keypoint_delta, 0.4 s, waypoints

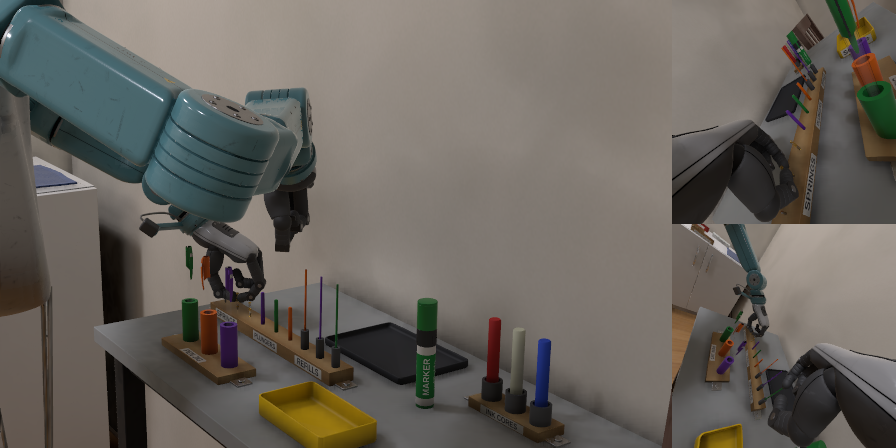R -57 388 1338, 2 99 10, 15 -10 98, 4, tips 17 33 106, 18 61 108, 7 43 74. L -146 574 1667, 10 99 -3, -96 11 25, 0, tips 17 -36 106, 19 -52 108, 6 -44 71. Base. Camera 1384, 0 26 97, 100 -1 0

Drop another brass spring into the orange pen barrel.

R500500500499500496501499505t500500500i500501500m499500500 L500433495500500499499500499t501498500i500503498m500500495 B500500500
